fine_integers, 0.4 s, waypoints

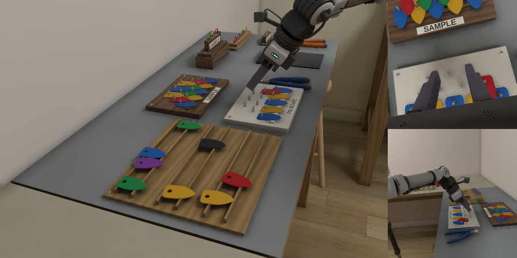R 703 -125 864, 53 -6 -84, -12 -99 0, 40. Camera 598 741 1230, 26 -83 -50, -96 -28 -4
70305,-12510,86444,29837,-1773,8663,3963

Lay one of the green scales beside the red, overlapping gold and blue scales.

80046,1008,86662,29574,-1383,9648,3963
